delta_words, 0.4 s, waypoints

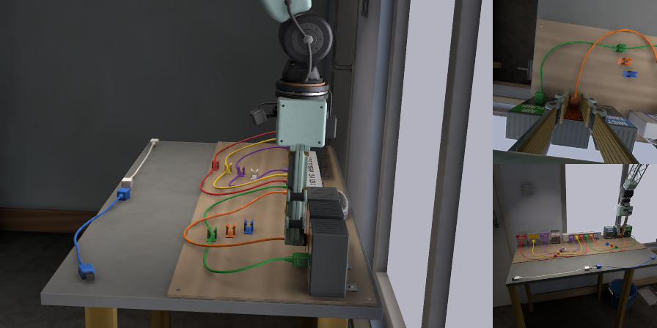R 98 453 1211, -1 100 0, 4 0 100, 32. Base. Camera 1330, 1 27 96, 100 -3 0

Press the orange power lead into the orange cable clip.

R left 10 up 18 away 2 tipaway 0 close 1 B500500500
